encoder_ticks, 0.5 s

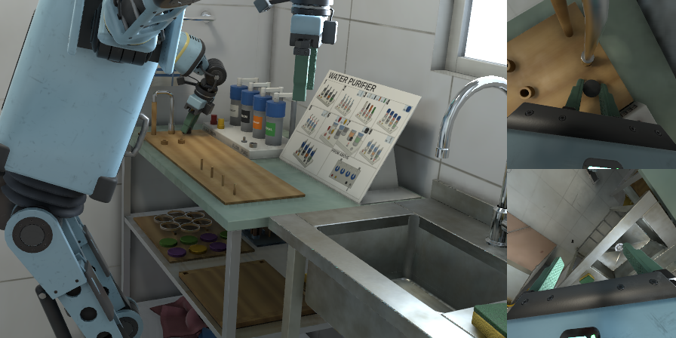R joints 10 110 27 126 -64 91 -112, 334 -371 353, -1 0 -100, 42 91 0, 110. L joints 78 80 -89 75 -103 79 147, 308 680 31, -34 23 -91, 55 84 1, 29. Torso joints 463. Base. Camera -36 -1454 543, 25 93 -28, 97 -24 6
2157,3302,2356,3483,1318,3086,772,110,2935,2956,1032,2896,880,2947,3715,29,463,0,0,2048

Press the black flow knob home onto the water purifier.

2156,3302,2356,3483,1319,3085,772,110,2984,3013,1079,3109,761,3007,3567,0,463,0,0,2048
